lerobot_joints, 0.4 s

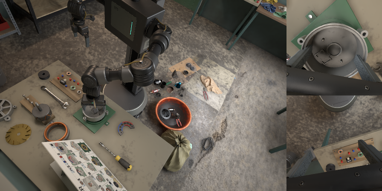R joints 119 20 -95 134 -74 23 -153, 367 -123 239, 0 0 -100, 0 100 0, 110. L joints 100 27 -115 88 -69 9 17, 574 242 76, 1 -1 -100, 72 -70 1, 101. Torso joints 725. Base. Camera 854 664 973, -52 -26 -81, -65 73 18
{"right_j1.pos": 119.1, "right_j2.pos": 20.0, "right_j3.pos": -94.9, "right_j4.pos": 134.5, "right_j5.pos": -73.9, "right_j6.pos": 23.0, "right_j7.pos": -153.4, "right_grip.pos": 100, "left_j1.pos": 99.8, "left_j2.pos": 27.0, "left_j3.pos": -115.2, "left_j4.pos": 88.4, "left_j5.pos": -69.0, "left_j6.pos": 8.9, "left_j7.pos": 17.1, "left_grip.pos": 92, "t1.pos": 724.8, "forward.pos": 0.0, "left.pos": 0.0, "turn_left.pos": 0.0}

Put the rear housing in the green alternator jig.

{"right_j1.pos": 119.1, "right_j2.pos": 20.0, "right_j3.pos": -94.9, "right_j4.pos": 134.6, "right_j5.pos": -73.8, "right_j6.pos": 22.9, "right_j7.pos": -153.3, "right_grip.pos": 100, "left_j1.pos": 98.4, "left_j2.pos": 27.2, "left_j3.pos": -115.3, "left_j4.pos": 88.7, "left_j5.pos": -68.2, "left_j6.pos": 7.6, "left_j7.pos": 17.4, "left_grip.pos": 98, "t1.pos": 725.0, "forward.pos": 0.0, "left.pos": 0.0, "turn_left.pos": 0.0}
